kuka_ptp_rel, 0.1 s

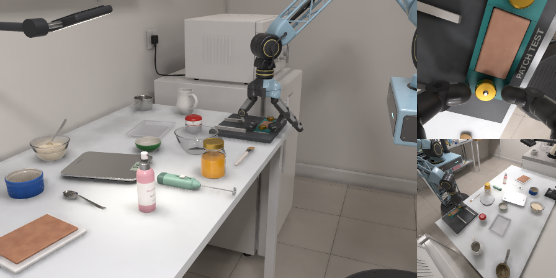R joints 70 58 58 122 106 -49 26, 550 -215 34, -1 0 -100, -98 -19 1, 35, tips 0 -30 158, 30 122 159, 0 28 160, -30 124 157. Torso joints 482. Camera 264 1147 492, 32 -89 -34, -94 -34 0

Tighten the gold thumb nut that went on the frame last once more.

GRIP(34.9)
SET_thumb({thumb_x 0.0, thumb_y 0.9, thumb_z 0.0})
